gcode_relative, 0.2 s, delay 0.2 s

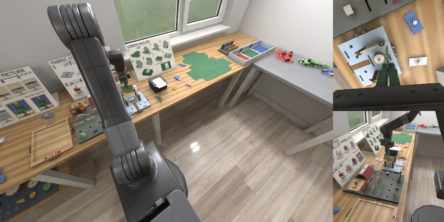R 601 -158 128, 0 1 -100, 96 -29 0, 4. Base. Camera -106 -42 706, 51 -33 -80, -54 -84 0

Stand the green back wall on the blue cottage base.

G91 G1 X-0.4 Y-0.5 Z0.0 A0.0 B0.0 C0.0 S0.0
